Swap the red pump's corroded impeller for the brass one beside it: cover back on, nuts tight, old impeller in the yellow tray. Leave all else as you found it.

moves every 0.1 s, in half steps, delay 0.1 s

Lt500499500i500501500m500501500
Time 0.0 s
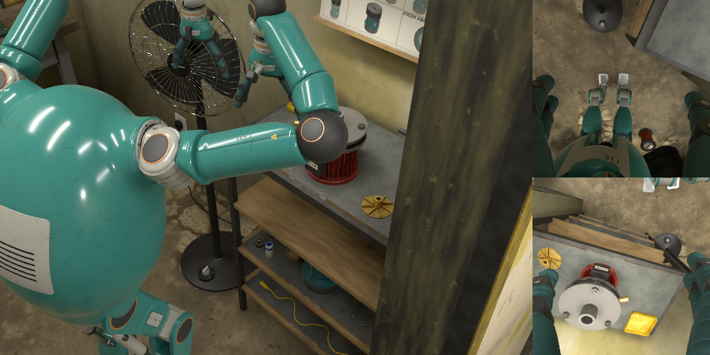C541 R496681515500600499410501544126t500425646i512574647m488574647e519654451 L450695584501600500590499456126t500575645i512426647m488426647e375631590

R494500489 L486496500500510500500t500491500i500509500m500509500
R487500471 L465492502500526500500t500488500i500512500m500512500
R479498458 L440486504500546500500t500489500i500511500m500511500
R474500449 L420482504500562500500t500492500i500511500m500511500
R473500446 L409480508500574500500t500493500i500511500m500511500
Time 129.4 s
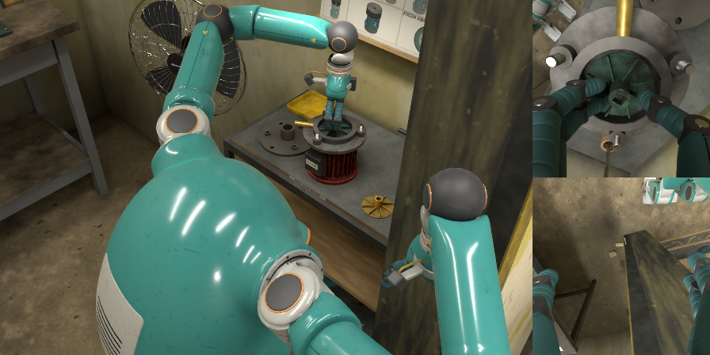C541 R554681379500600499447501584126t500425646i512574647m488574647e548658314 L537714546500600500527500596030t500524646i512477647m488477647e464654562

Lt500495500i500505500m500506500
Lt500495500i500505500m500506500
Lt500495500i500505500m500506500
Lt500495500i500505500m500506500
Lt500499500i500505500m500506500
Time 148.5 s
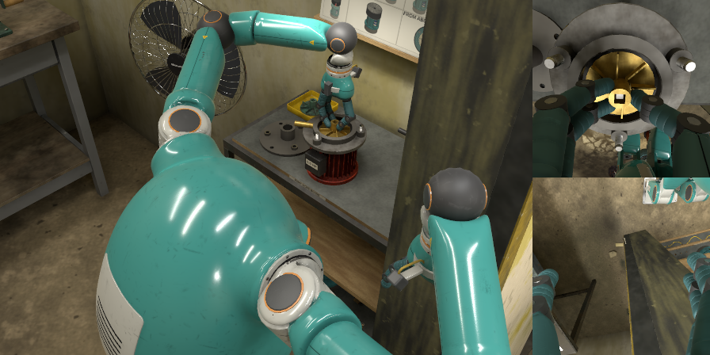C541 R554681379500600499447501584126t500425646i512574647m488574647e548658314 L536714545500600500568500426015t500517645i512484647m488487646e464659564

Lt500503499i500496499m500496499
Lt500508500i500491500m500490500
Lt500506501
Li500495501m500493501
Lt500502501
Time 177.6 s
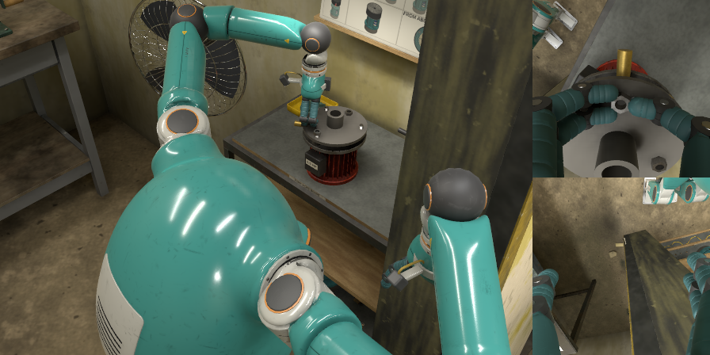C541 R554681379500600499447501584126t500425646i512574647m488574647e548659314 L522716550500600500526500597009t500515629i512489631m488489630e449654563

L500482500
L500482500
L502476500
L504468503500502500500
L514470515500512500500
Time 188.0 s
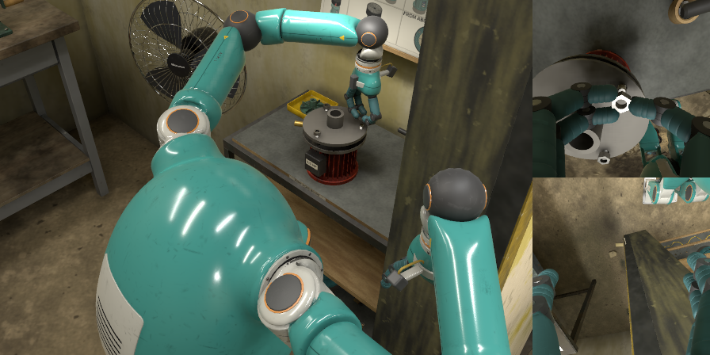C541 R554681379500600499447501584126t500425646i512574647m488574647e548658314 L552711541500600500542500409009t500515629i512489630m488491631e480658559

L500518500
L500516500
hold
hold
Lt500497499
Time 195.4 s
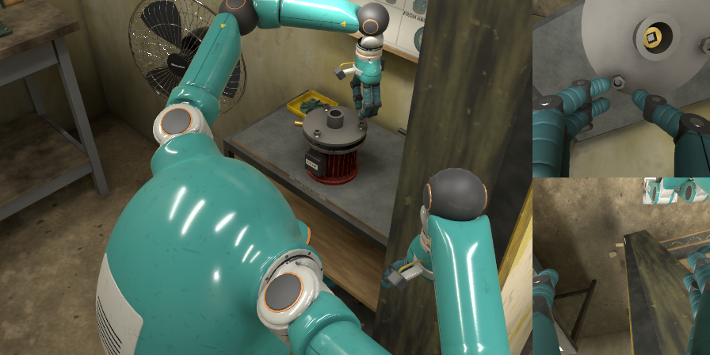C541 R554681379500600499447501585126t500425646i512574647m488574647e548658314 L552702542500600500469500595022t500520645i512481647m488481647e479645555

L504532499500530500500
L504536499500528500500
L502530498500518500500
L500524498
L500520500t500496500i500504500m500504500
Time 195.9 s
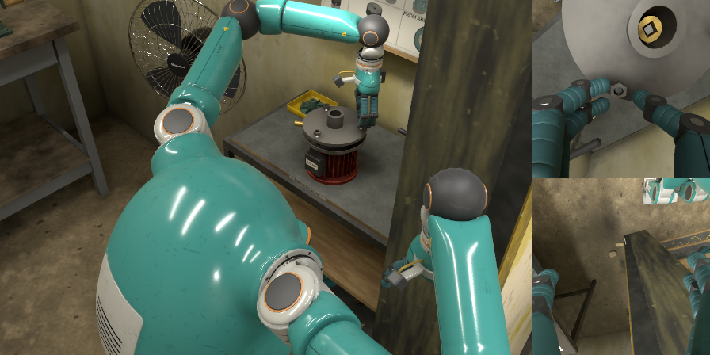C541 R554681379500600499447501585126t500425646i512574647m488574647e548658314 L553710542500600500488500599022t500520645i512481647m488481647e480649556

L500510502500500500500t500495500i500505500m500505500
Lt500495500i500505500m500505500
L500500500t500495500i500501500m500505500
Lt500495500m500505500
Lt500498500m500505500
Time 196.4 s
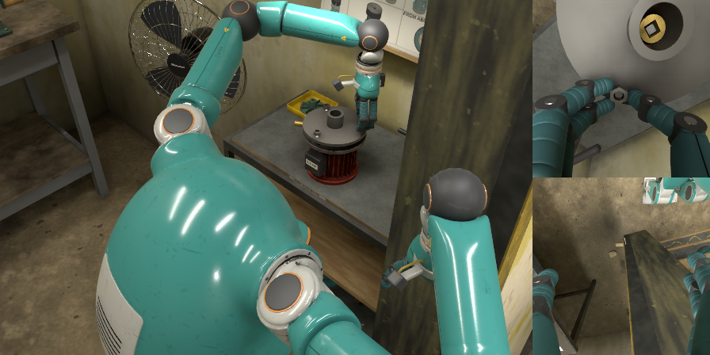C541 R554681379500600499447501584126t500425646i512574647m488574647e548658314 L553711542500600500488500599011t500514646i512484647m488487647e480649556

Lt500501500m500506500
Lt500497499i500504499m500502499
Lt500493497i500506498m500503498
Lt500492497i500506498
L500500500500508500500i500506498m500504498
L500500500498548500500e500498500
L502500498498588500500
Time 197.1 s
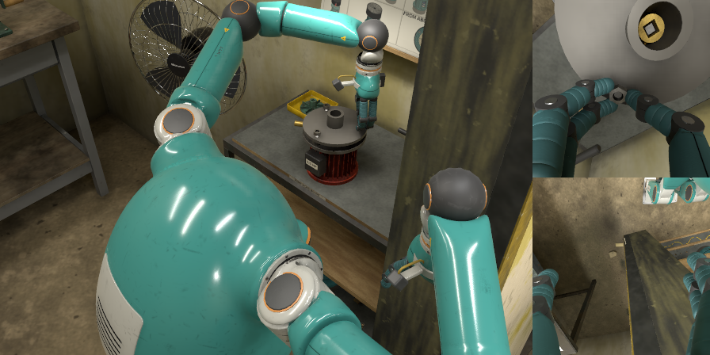C541 R554681379500600499447501584126t500425646i512574647m488574647e548658314 L553711542500600500495500600008t500512645i512485647m488490646e480649556

L504498499500606500500
L502498498500610500500
L502500498498612500500t500493497i500506498m500505498
L502500498498612500500t500492497
L503500496500612500500i500507498m500506498e502504500
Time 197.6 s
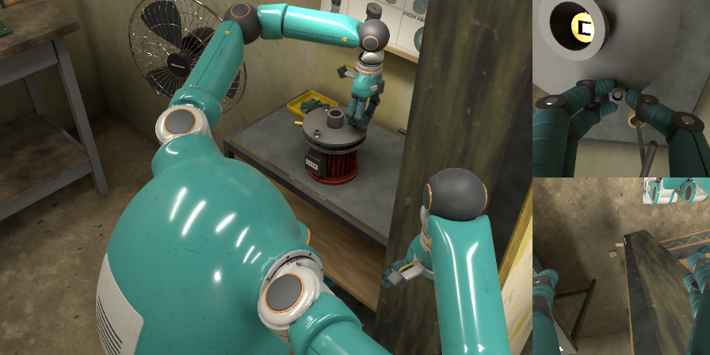C541 R554681379500600499447501585126t500425646i512574647m488574647e548658314 L553711542500600500582500558007t500512645i512485647m488490646e481653557

L501498496500610500500
L500498498498610500500
L500500498498610500500
L500500498500612500500
L500500498500612500500e500506502
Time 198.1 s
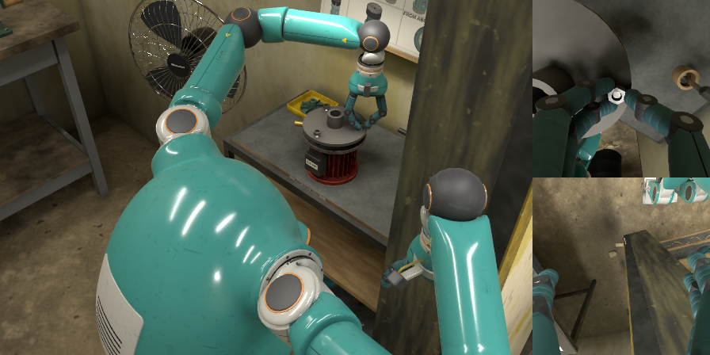C541 R553681379500600499447501584126t500425646i512574647m488574647e548658314 L553711541500600500591500459007t500511645i512485647m488489647e481656558

L500500500498612500500
L500498500498612500500
L500498500498610500500
L500500500500612500500e498504502
L500500500500612500500m500508497
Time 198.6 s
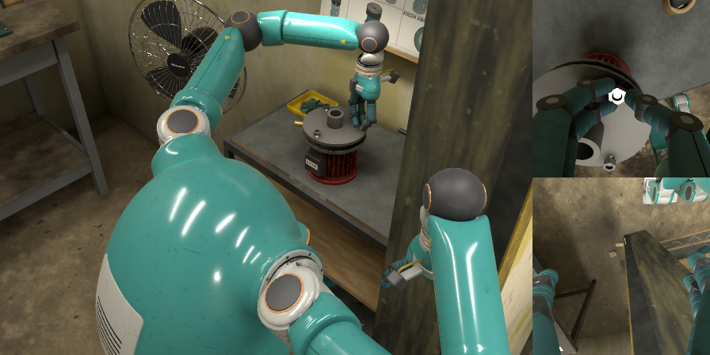C541 R553681379500600499447501584126t500425646i512574647m488574647e548658314 L552711540499600500510500400007t500511645i512486647m488489647e481658559

L500498500498612500500
L502498500498612500500
L502498500498610500500t500494498i500505498m500505498
L502498500498612500500t500498499i500501499m500501499e498504502
L502498500498604500500t500500499i500499500m500499500
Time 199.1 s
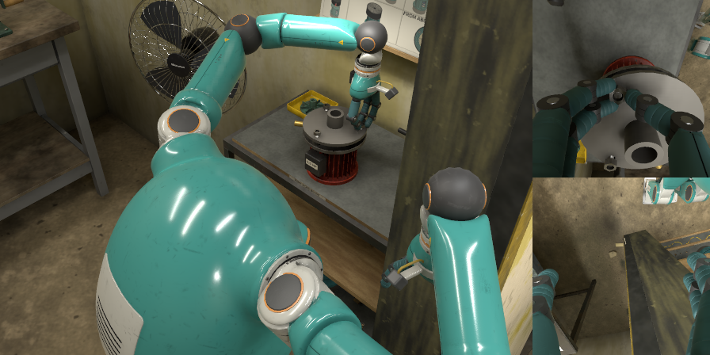C541 R553681379500600499447501584126t500425646i512574647m488574647e548658314 L552711541500600500419500442007t500512646i512486647m488490647e480660559

L502498498498564500500t500501499i500497500m500497500
L502500498498524500500t500502499i500496500m500496500
Lt500503500i500495500m500495500
Lt500505500i500497500m500493500
Li500499500m500494500
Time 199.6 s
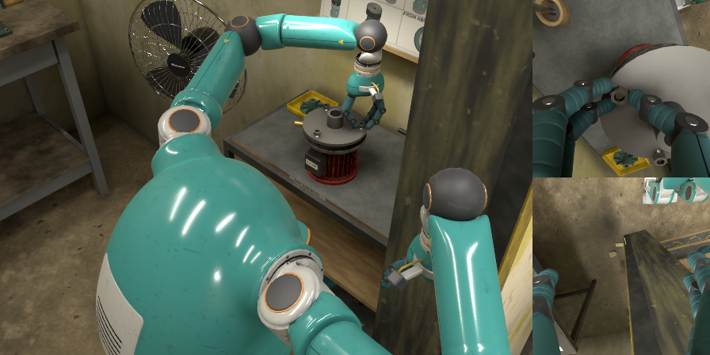C541 R554681379500600499447501585126t500425646i512574647m488574647e548658314 L552711541500600500402500478016t500516645i512482647m488485647e480661560

L500498500502490500500m500497500
L500492498502450500500m500499500
L501486496500408500500m500501500
L505486497500388500500e503482494
L509490497502382500500e508480491
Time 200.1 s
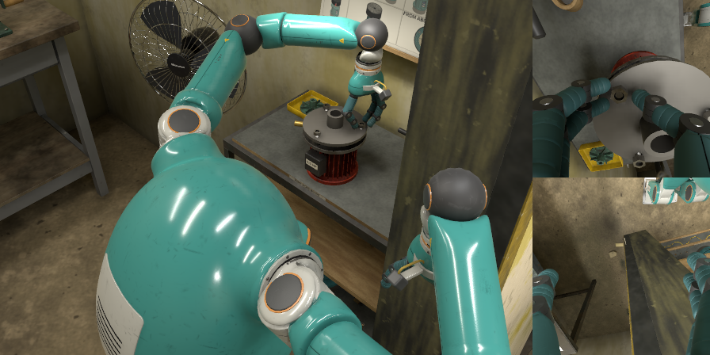C541 R554681379500600499447501585126t500425646i512574647m488574647e548658314 L552709540500600500423500437021t500520645i512481647m488481647e481659559

L509494497502382500500
L507498497502382500500
L504502499502382500500
L504498501502384498500
L502498502500384498500e498488498
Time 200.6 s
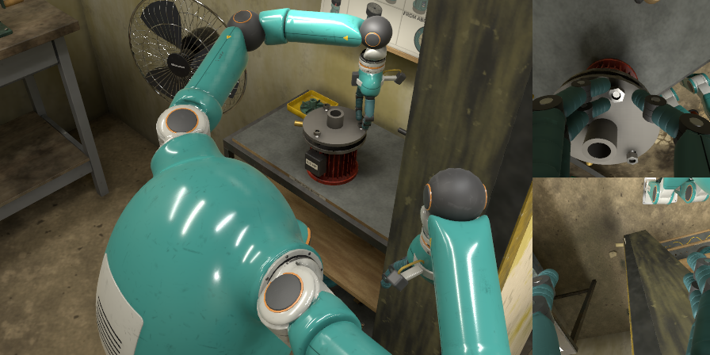C541 R554681379500600499447501584126t500425646i512574647m488574647e548658314 L554708540499600500522500402021t500520645i512481647m488482647e482656557

L502500502500384500500
L502500502502384500500
L502500502502384500500e499486496
L502500502502382498500
L501500504502384500500
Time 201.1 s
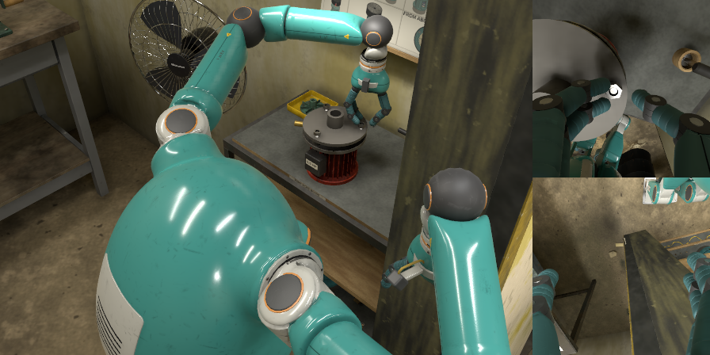C541 R554681379500600499447501585126t500425646i512574647m488574647e548658314 L555708541500600500597500475021t500520645i512481647m488482647e482653557

L499500504500382500500
L500500502500382500500e497484495
L497500504502382500500
L498498502502382500500
L498500502502384500500
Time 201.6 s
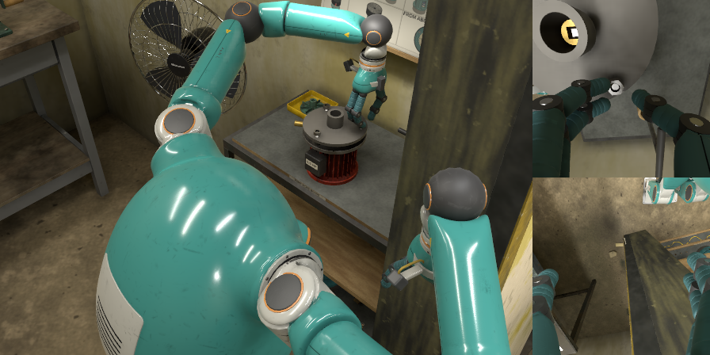C541 R554681379500600499447501584126t500425646i512574647m488574647e548658314 L554708542500600500566500575021t500520645i512481647m488482647e481650556

L495502503502384500500
L493504503502384498500e490482498
L489508502500384498500
L490512498500384500500
L494514499500390500500t500496500i500504500m500504500
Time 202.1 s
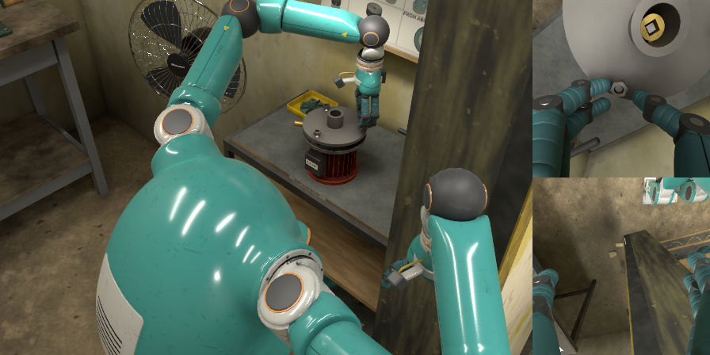C541 R554681379500600499447501585126t500425646i512574647m488574647e548658314 L552709542500600500463500593021t500520645i512481647m488482647e479646555

L498510500500432500500i500505500m500505500
L500504500t500495500i500505500m500505500
L500500500500496500500t500495500i500505500m500505500
L500500500t500496500i500501500m500505500
Lt500501500m500506500
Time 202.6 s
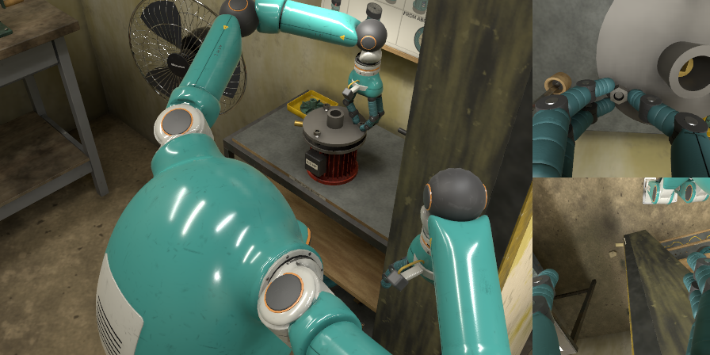C541 R554681379500600499447501585126t500425646i512574647m488574647e548658314 L552711542500600500429500570010t500514646i512486647m488487647e479646555

Lt500501500m500506500
Lm500507499
Lt500498499i500502499m500503498
Lt500494498i500505498m500505497
Lt500491497i500507498m500507497
Lt500491497i500507498m500508497
L500500500500508500500t500495498i500505499m500506498
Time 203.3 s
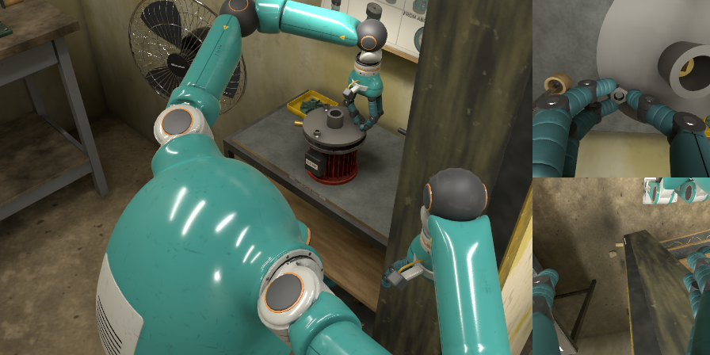C541 R554681379500600499447501584126t500425646i512574647m488574647e548658314 L552711542500600500429500570007t500513645i512487647m488490647e479646555

L502500500500548500500
L502500500500592500500e504506501
L504500501500612500500
L504500501500616500500
L504500501498616500500t500494498i500505498
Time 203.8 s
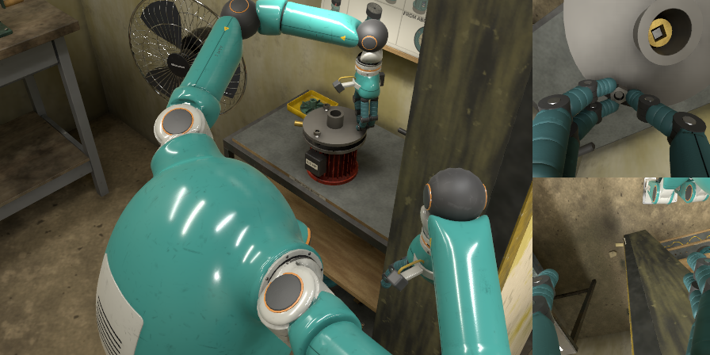C541 R553681379500600499447501584126t500425646i512574647m488574647e548658314 L553711542500600500500500600007t500513645i512487647m488491647e480649556

L504500501498616500500t500493497i500506497m500506497
L504500501500616500500t500492497i500507497m500507497e502508502
L504500499500616500500
L504500499500616500500m500508497
L502500498498616500500
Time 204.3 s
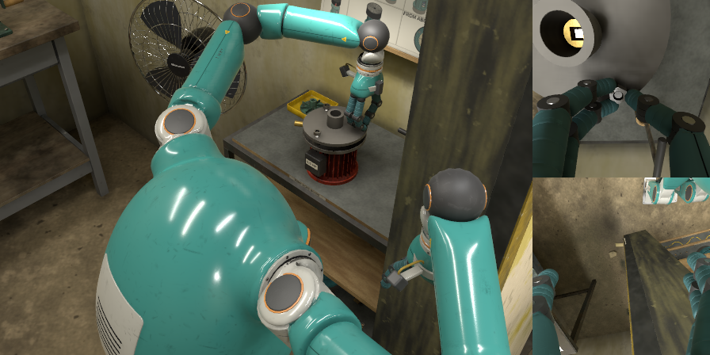C541 R553681379500600499447501585126t500425646i512574647m488574647e548658314 L553711541500600500589500547006t500512645i512487647m488490647e481652557

L502500498498616500500e500506502
L502500498500616500500
L503500496500618500500
L500500498498618500500
L500500498498616500500
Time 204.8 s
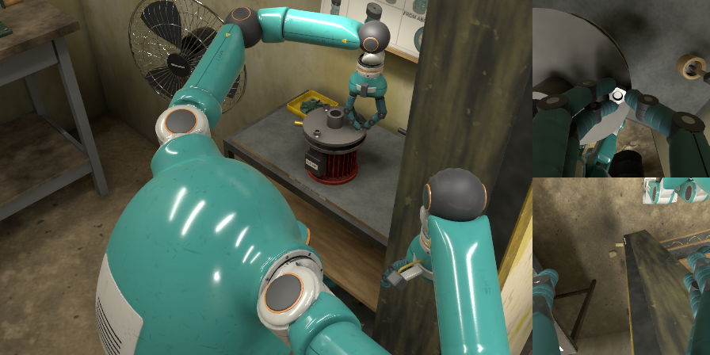C541 R553681379500600499447501584126t500425646i512574647m488574647e548658314 L553711541499600500582500443006t500512645i512487647m488490647e481655558

L500500498498616500500e500506502
L500498498498618500500
L500498498498616498500
L500500498498616498500
L500500500498616500500
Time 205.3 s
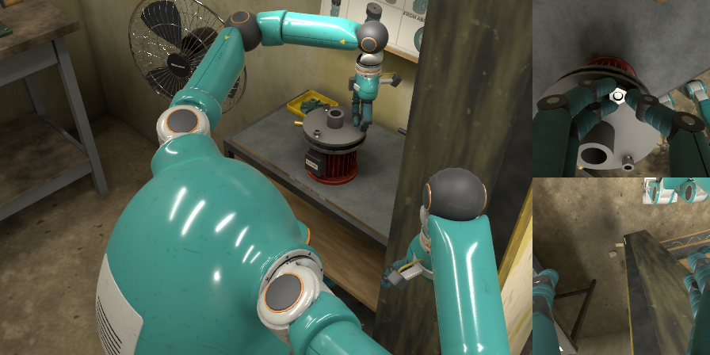C541 R553681379500600499447501584126t500425646i512574647m488574647e548658314 L552711541500600500487500401006t500512645i512487646m488490647e481658559

L500498500498616500500e500506502
L500498500498616500500t500495498i500506498m500506498
L500498500498616500500t500498499i500502499m500502499
L500500500498608500500t500501500i500499500m500499500e502504500
L500500498500568500500t500502500i500497500m500497500
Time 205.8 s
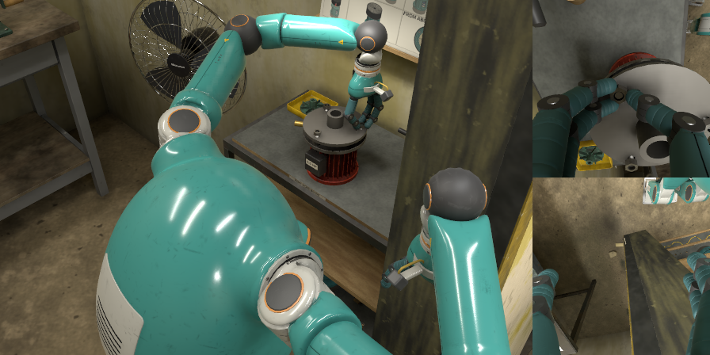C541 R554681379500600499447501585126t500425646i512574647m488574647e548658314 L552711541500600500407500463008t500514645i512487646m488490647e480660560

L500498498500526500500t500503500i500496500m500496500
Lt500504500i500496500m500495500
L500500498i500495500m500492500
Li500498500m500493499
L500500500500490500500t500501500
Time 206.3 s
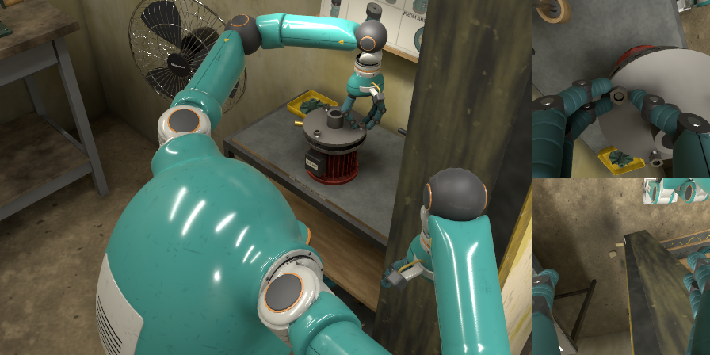C541 R554681379500600499447501585126t500425646i512574647m488574647e548658314 L552711541500600500403500474020t500518645i512481646m488482647e480660559

L500492498500450500500t500501500i500501500m500499500
L502486498502408500500m500501500
L507486497502390500500
L509490495502386500500e507486493
L509494497502384500500e505482493
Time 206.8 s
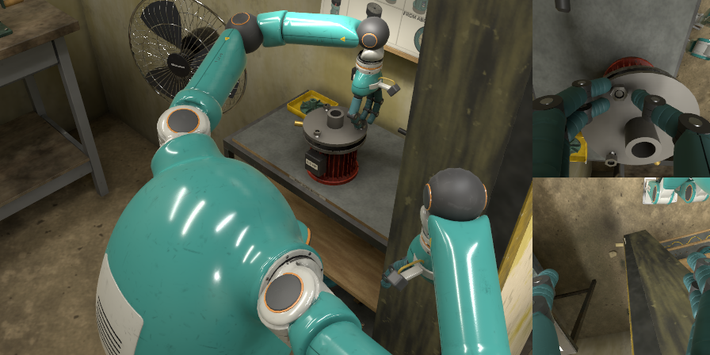C541 R554681379500600499447501585126t500425646i512574647m488574647e548658314 L553708540499600500450500413020t500519645i512482646m488481647e482658558

L506498499502384498500e501488496
L504500501502384498500
L502500500500384500500
L502502500500384500500e499486496
L504500501502384500500
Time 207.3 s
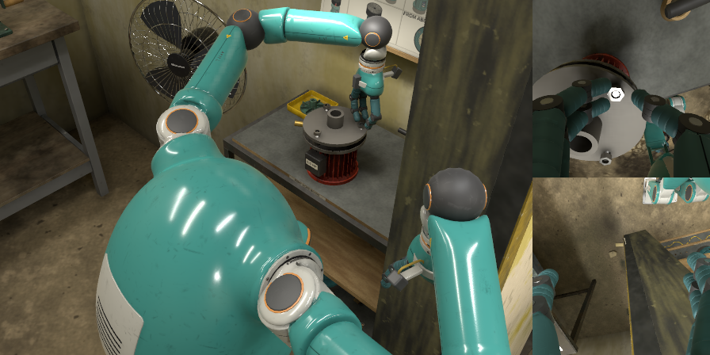C541 R554681379500600499447501584126t500425646i512574647m488574647e548658314 L554708540500600500554500416020t500519645i512482646m488481646e482655557

L502498502502384500500
L501502504502384500500
L501500504502386498500
L500500502502384498500e496488497
L500500502500386500500
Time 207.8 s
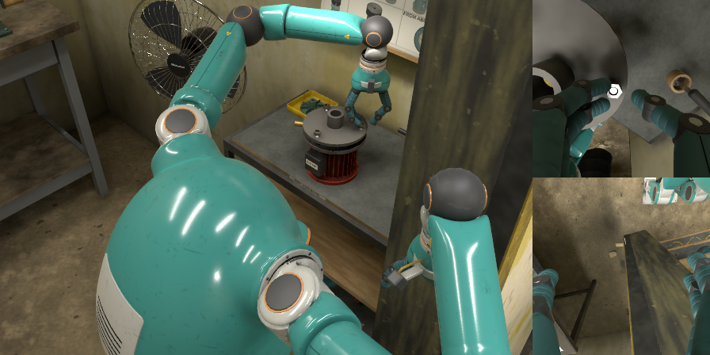C541 R554681379500600499447501584126t500425646i512574647m488574647e548658314 L555708541500600500600500508020t500519645i512482646m488481646e482652556

L499500504500384500500e497484495
L499500504502384500500
L498498502502386500500
L496500501500386500500
L495500503500384498500
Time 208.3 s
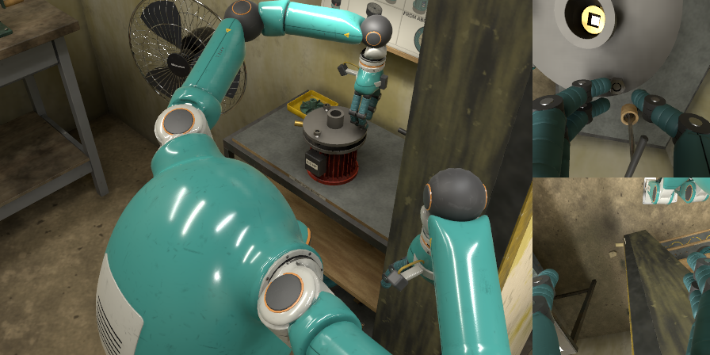C541 R554681379500600499447501585126t500425646i512574647m488574647e548658314 L554708542500600500539500592020t500519645i512482646m488481646e481649555

L493504503502384500500e492484499
L490508500502384500500
L492512499502384500500
L496514501500392500500t500496500i500504500m500504500
L498510500500432500500t500495500i500505500m500505500
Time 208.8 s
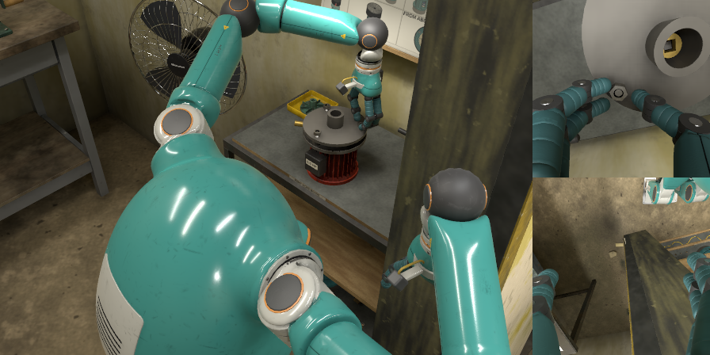C541 R554681379500600499447501585126t500425646i512574647m488574647e548658314 L552711542500600500438500579019t500518645i512483646m488482646e480646555

Lt500495500i500505500
Lt500495500i500502500m500505500
L500500500500500500500t500495500i500499500m500505500
Lt500499500i500501500m500501500
Lt500497498i500504499m500501499
